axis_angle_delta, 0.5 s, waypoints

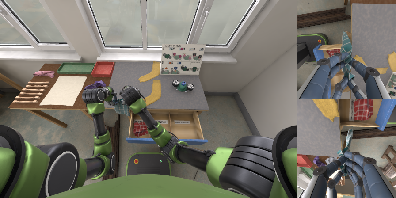R 481 164 981, 10 33 -94, -99 -7 -13, 0, tips 0 -8 145, 12 4 146, -12 4 147. L 484 234 971, 13 -8 -99, 98 -14 14, 0, tips 0 8 146, 12 -3 146, -12 -3 147. Base. Head 0 57. Camera 102 1 1601, 54 0 -84, 0 -100 0

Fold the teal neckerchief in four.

right position: 0.0 0.0 0.0; rotation: -0.98 0.20 0.09 0.1; thumb: 0.0 1.1 -0.5; index: 0.0 -0.9 -0.4; middle: 0.0 -1.0 -0.5
left position: 0.0 0.0 0.0; rotation: -0.95 0.28 -0.15 0.1; thumb: 0.0 -2.9 -1.7; index: 0.0 2.0 -1.1; middle: 0.0 2.2 -1.2
base: 0.7 2.1 0.0
